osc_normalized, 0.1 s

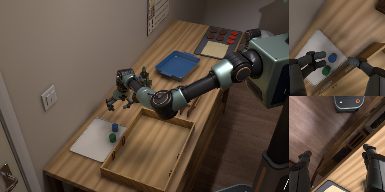R 536 -195 121, 0 0 -100, 0 100 0, 126, tips 0 -75 146, 12 74 147, -12 74 147. L 441 644 115, 15 17 -97, -4 -98 -17, 47, tips 0 33 129, 12 -31 130, -12 -32 131. Base. Camera -805 934 1229, 73 -26 -63, -33 -94 0

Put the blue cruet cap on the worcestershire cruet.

[0.000, 0.000, 0.000, 0.000, 0.000, 0.000, -1.00, 0.000, 0.000, 0.000, 0.000, 0.000, 0.000, 0.000, 0.000, 0.000, -0.061, 0.058, -0.058, -0.084, 0.048, 0.121, 0.24, 0.000, 0.000, 0.000, 0.000, 0.000, 0.000, 0.000, 0.000, 0.000, 0.000, 0.000, 0.000]
